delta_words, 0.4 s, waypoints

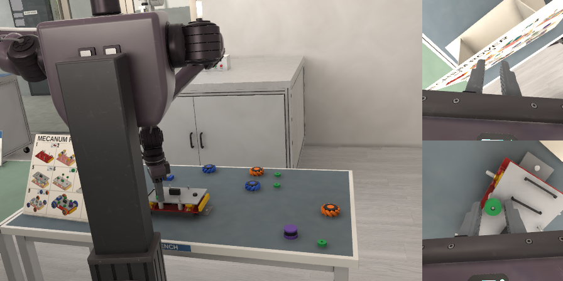R -229 604 1250, 1 100 0, -30 0 95, 33. L -513 350 1393, 0 100 0, 49 0 -87, 22. Base. Camera 1482, -3 32 95, 100 9 0

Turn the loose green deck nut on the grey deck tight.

R near 1 close 33 L right 0 B500500500
